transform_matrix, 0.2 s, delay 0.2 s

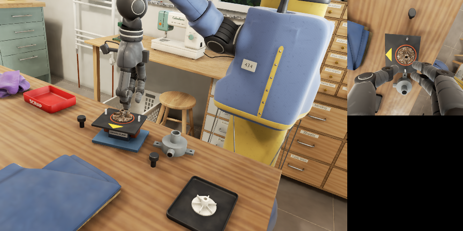R 725 -217 950, -4 -1 -100, -93 -36 4, 31, tips 0 -27 177, 15 26 178, -15 26 178. Camera 1272 257 1285, -77 -45 -46, -55 83 11
matrix: 0.357 -0.933 -0.041 0.725 -0.934 -0.357 -0.013 -0.217 -0.002 0.043 -0.999 0.950; gripper: 0.031; thumb: 0.000 -0.027 0.177; index: 0.015 0.026 0.178; middle: -0.015 0.026 0.178

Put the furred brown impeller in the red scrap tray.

matrix: 0.361 -0.932 -0.037 0.735 -0.933 -0.360 -0.022 -0.237 0.007 0.043 -0.999 0.937; index: 0.015 0.027 0.178
